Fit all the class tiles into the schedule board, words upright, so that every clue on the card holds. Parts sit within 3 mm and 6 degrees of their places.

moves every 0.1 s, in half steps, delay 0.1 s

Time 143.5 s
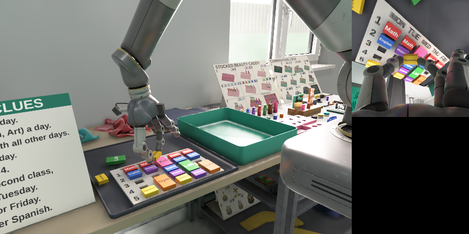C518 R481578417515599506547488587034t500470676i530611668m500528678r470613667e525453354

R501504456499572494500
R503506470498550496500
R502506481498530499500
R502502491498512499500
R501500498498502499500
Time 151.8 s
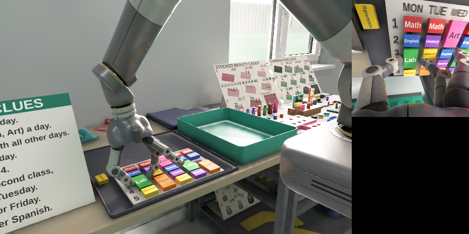C518 R473586397513599504584487552039t500467676i530611667m500530678r470614666e522461336

hold
R500472500m500502500
R500444500500498500500t500498500m500503500
R497442500502490501500t500499500i500505496m500501500r500505496
R490458503502478501500i500508494r500507494
R477478507500460503500i500509493r500508494
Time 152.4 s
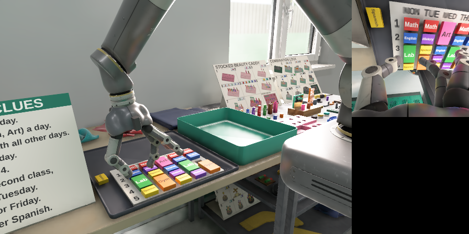C518 R473577397512599505582487555043t500466676i530614665m500533678r470615665e526456336

R466492512501442506500i500507495r500506495
R459500514501424508500i500504496
R454500515500412510500i500502498e507482540
R451500518497406510500r500501499e506484552
R448498518497406510500i500501499
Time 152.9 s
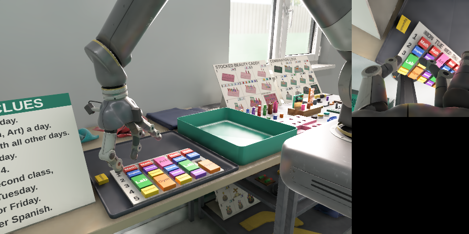C518 R463574400501599510537490592043t500466676i530623658m500532678r470624658e528451343

R448500518494406511500
R451500518493408510500
R455510519492418507500
R461522515494432505500
R473534509495452504500
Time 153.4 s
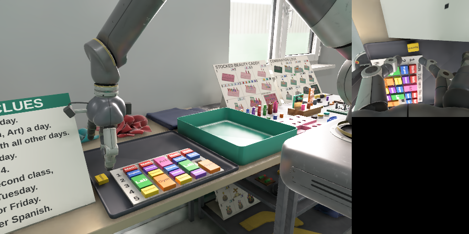C518 R449574404489599500453495588043t500466676i530624657m500532678r470624657e527451362

R485536506495472504500
R493524502496488502500
R499508502
hold
hold
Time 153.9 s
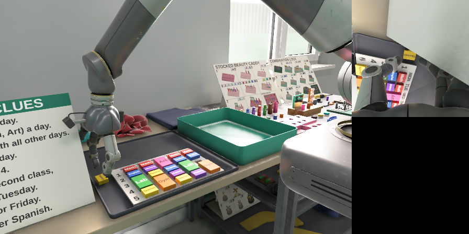C518 R445581406488599494432496573043t500466676i530624657m500532678r470624657e523455371

R500520500
R500538500
R500536500
R500520500t500504500m500495500
R500508500t500505500m500494500
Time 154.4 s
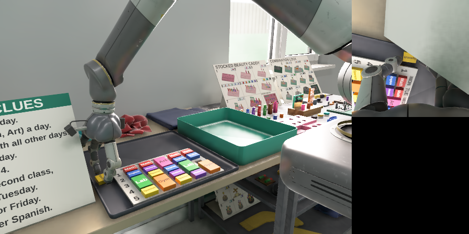C518 R445587406488599494432496574043t500466676i530624657m500532678r470624657e521458372

Rt500505500m500494500
Rt500501500m500494500
Rt500502499i500499501m500496498r500499501
Rt500503499i500496504m500495498r500494505
Rt500505499i500495505m500495498r500493506
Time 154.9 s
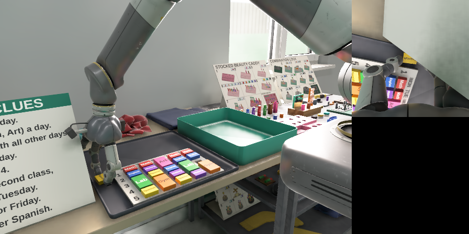C518 R445588406488599494432496574035t500469676i530624657m500527678r470624658e521459372

R500496500i500493506r500492506
R500476500i500494505r500493506
R504452501502498501500r500494505
R521450506503488500500i500497502
R539462512503476500500r500501499
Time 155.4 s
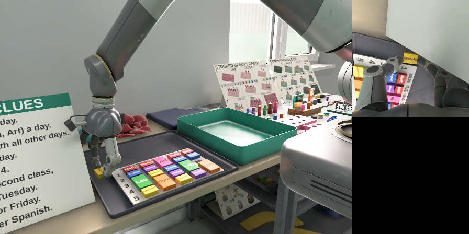C518 R446581406487599495431495572034t500470676i530616664m500527678r470614666e523456371

R567480521504460498500
R593492530504446498500i500497502m500494499e547460524
R612498535506434499500i500496503r500499500
R622500538508426499500
R628500540510424500500i500498501r500497502
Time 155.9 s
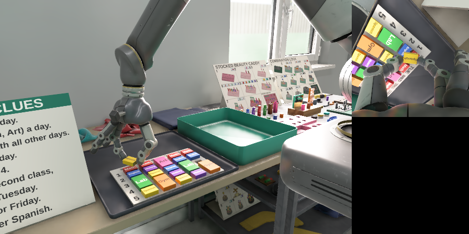C518 R469578413490599495405492531034t500470676i530612667m500527678r470614666e536445376

R627500538509424502500r500497502
R624500539506424502500
R619500538505426504500
R607502534505436504500
R594502529503446502500
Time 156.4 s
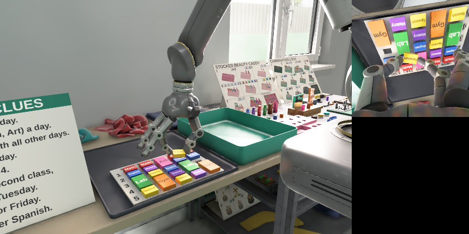C518 R503578424489599495409488460034t500470676i530610668m500527678r470611668e557434386

R565504520502460501500
R540506513502476501500
R518504506500488500500
hold
hold
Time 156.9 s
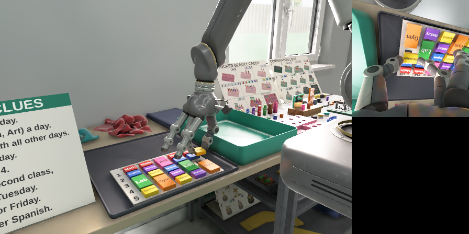C518 R516579428489599494424487437034t500470676i530610668m500527678r470611668e567432390

R502516501501506498500
R503530502501508498500
R500528503
R499520502500502500500
R501510498
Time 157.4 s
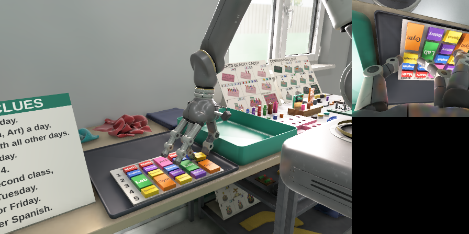C518 R516584429490599494421488439034t500470676i530610668m500527678r470611668e564434393

R503504500
R504502501498500499500
R504502501494498498500t500503499m500496499
R500502503489498494500t500501500m500498500e486510512
R498502506484498491500t500499500m500501500
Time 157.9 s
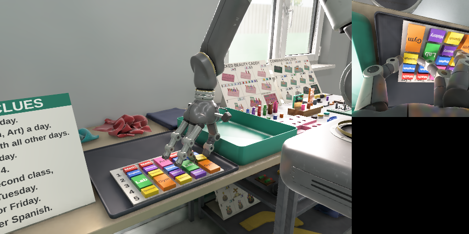C518 R517585428491599491421487439035t500470676i530610668m500528678r470611668e563435395

R496502505488498493500t500497500m500502500
R498500503495500496500t500496500m500503500
hold
Rt500499500
Ri500505497m500502500r500505497
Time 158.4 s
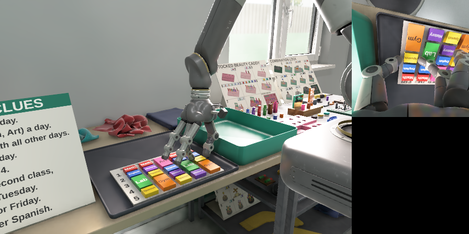C518 R516585429496599485421487440041t500466676i530610668m500530679r470611668e560438397

R500500500
R500496500
R500478500
R498456499t500496500i500502498m500504500r500502498
R494436495t500488500i500506495m500512500r500505495
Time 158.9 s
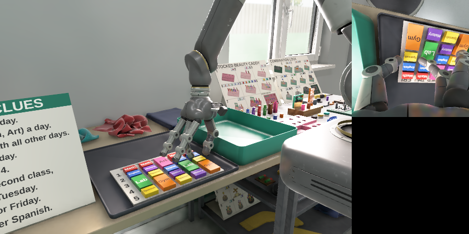C518 R516582429495599485421487440042t500466676i530615665m500532679r470616665e561437396

R487422490503500500500t500485500i500507494m500515500r500507494
R475414483504500498500i500507495r500507495
R465410476505500496500r500505496
R456410472508500496500i500503498
R453410466510500497500t500498500
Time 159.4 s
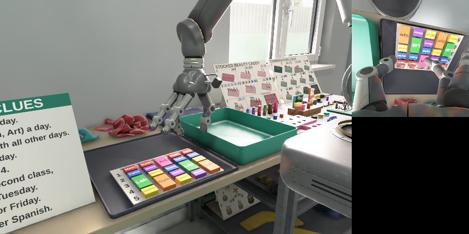C518 R510559425496599489421490439071t500452676i530624658m500547679r470624658e569429383

R451410465508500496500
R451412468508500496500
R455424471508498496500i500501499
R461438473508498496500
R472456481
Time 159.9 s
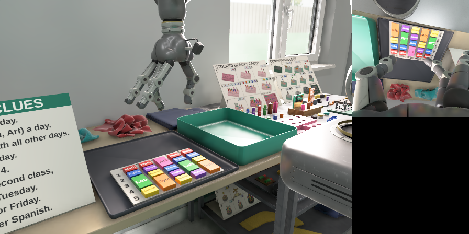C518 R497536416499600498421498438073t500451676i530623658m500547679r470624657e575426373

R481474488503500500500i500502498
R491490496
hold
hold
hold
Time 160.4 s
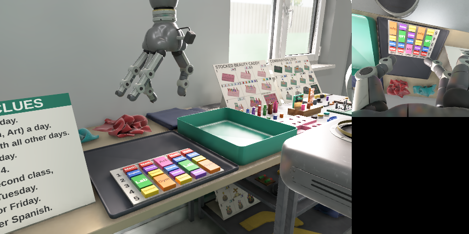C518 R494531414500600500421500438073t500451676i530623659m500547679r470624657e575425371

hold
hold
hold
hold
hold
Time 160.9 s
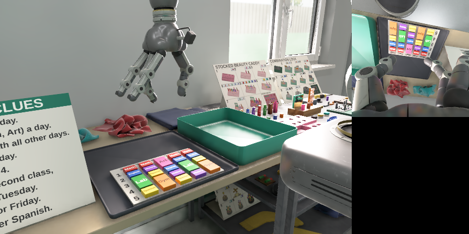C518 R494531414499600500421500438073t500451676i530623659m500547679r470624657e575425371

hold
hold
hold
hold
hold
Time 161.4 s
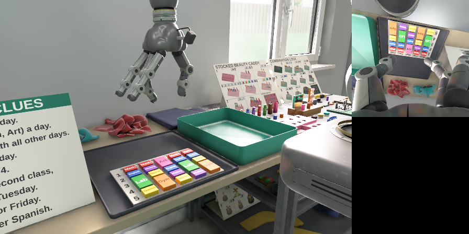C518 R494531414499600500421500438073t500451676i530623659m500547679r470624657e575425371

done
